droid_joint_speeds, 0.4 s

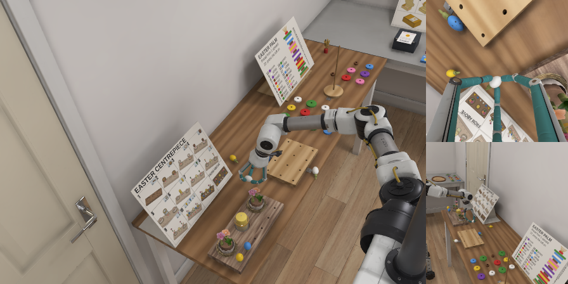R joints 67 64 -84 77 -101 54 83, 616 -423 51, 31 2 -95, -35 93 -9, 23, tips 0 -18 199, 15 8 199, -16 10 199. Torso joints 399. Base. Camera 21 509 1388, 45 -55 -70, -83 -55 -10

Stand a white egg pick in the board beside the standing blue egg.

[0.08, 0.24, 0.15, 0.21, 0.40, 0.13, 0.37, 0.95, 0.000, 0.000, 0.000, 0.000, 0.000, 0.000, -0.002, -0.003, 0.000, 0.003, 0.000, 0.000, 0.000]
